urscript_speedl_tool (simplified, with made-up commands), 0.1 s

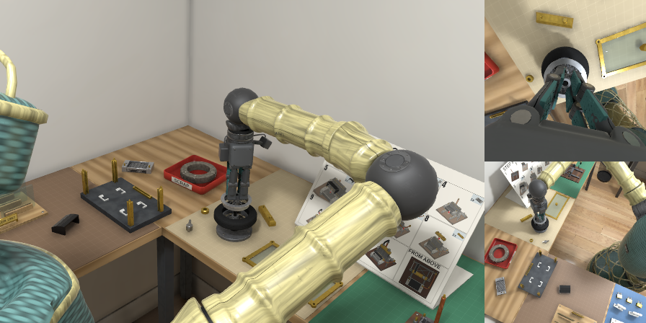R 27 696 1154, 0 100 0, 17 0 -99, 14. Camera 820, 3 47 88, 100 -6 0

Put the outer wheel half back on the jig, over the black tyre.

speedl(in_tool([0.001, -0.001, 0.070, 0.00, 0.00, 0.00]), a=5)
rq_move(255)
